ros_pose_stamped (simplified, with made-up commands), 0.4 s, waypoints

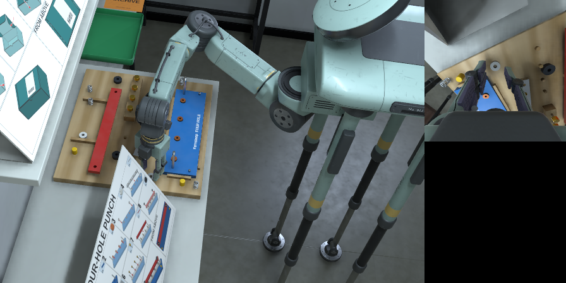R 614 191 889, 0 0 -100, 91 -41 0, 37. Base. Camera 483 1234 2311, -2 -64 -77, -99 -9 10
pose: {position: {x: 0.6137, y: 0.1906, z: 0.8888}, orientation: {x: 0.840, y: 0.542, z: 0.001, w: 0.001}}
gripper: {position: 0.0374}
base: {forward: 0.0000, left: 0.0000, turn_left: 0.000}

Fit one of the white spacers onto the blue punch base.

pose: {position: {x: 0.6142, y: 0.1904, z: 0.8646}, orientation: {x: 0.840, y: 0.542, z: 0.000, w: 0.001}}
base: {forward: -0.0007, left: 0.0001, turn_left: 0.000}
